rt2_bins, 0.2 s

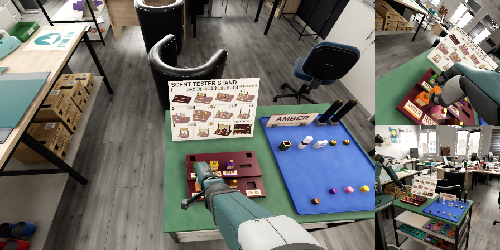R 1 479 128, -4 4 -100, -4 100 4, 12, tips 14 34 123, 22 60 124, 3 62 124. Base. Head 87 53. Camera -56 247 776, 3 61 -80, 100 -5 0

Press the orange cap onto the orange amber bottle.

0 128 127 121 129 126 131 255 128 128 128 128 128 128 128 128 128 128 128 128 128 128
